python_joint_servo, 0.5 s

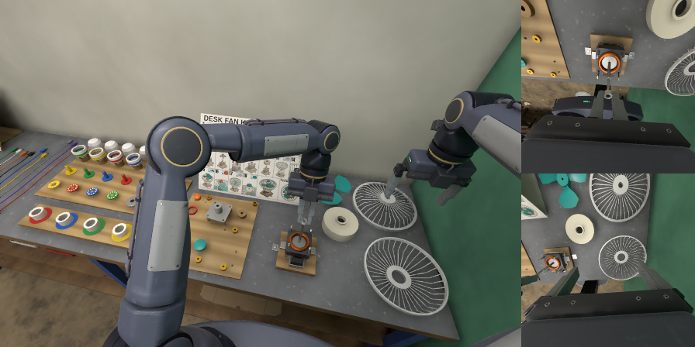R joints -18 17 -20 83 -14 80 1, 465 -281 284, 0 0 -100, -1 -100 0, 110. L joints -16 50 28 75 -21 91 50, 412 -34 193, -38 0 -92, -1 -100 0, 14. Torso joints 516. Base. Camera 53 15 711, 69 14 -71, 19 -98 0
right.servo_j([-0.311, 0.299, -0.357, 1.453, -0.251, 1.400, 0.020])
right.gripper.move(0.110)
left.servo_j([-0.283, 0.881, 0.491, 1.300, -0.364, 1.580, 0.869])
left.gripper.move(0.014)
torso.move(0.516)
base.move(0.000, 0.000, 0.000)

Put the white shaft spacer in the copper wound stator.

left.servo_j([-0.268, 0.917, 0.470, 1.344, -0.383, 1.502, 0.862])
left.gripper.move(0.000)
